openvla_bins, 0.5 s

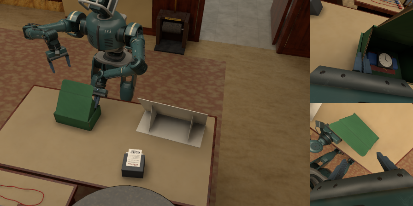R -559 -211 1736, 9 80 59, -78 43 -46, 89. L -385 21 1863, -24 97 -9, -96 -22 17, 2. Base. Camera 1470, 2 -70 -72

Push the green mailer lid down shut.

161 179 153 159 78 86 243 128 128 128 128 128 128 0 128 128 128
